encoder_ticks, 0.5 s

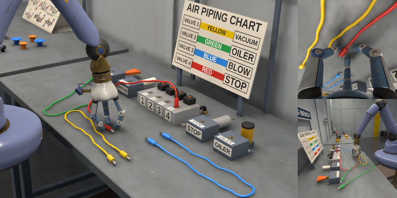R joints -36 27 -23 125 5 26 -19, 441 75 17, 10 -12 -99, 86 50 3, 34, tips 0 -26 147, 21 12 146, -23 13 147. Torso joints 530. Base. Camera 317 -1325 714, 16 90 -40, 98 -17 1
1634,2361,1785,3469,2110,2340,1834,34,0,-26,147,21,12,146,-23,13,147,530,0,0,2048

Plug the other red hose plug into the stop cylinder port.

1644,2363,1789,3469,2110,2336,1822,17,0,-14,147,15,9,147,-14,8,147,530,0,0,2048
